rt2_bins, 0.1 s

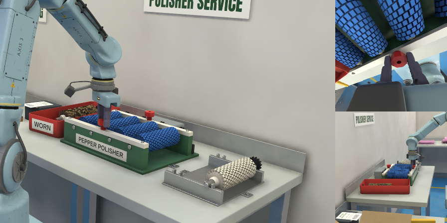R 434 87 97, 1 0 -100, -30 -95 0, 30. Camera -361 -811 404, 75 62 -22, 65 -76 7

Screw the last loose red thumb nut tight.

0 130 127 128 129 129 87 250
